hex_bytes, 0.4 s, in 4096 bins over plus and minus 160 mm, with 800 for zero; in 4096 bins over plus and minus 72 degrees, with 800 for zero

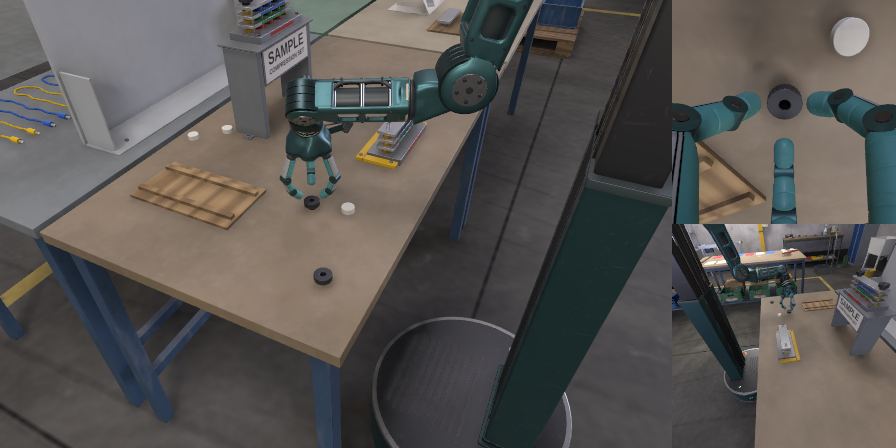R -62 590 812, 0 100 0, 4 0 -100, 43, tips 0 -30 152, 26 15 152, -26 15 152. Base. Camera 1442, -1 65 76, 100 2 0

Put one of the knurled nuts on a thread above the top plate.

80280496B800800800C798008517FE7BF7DD8008457E17FF800800800
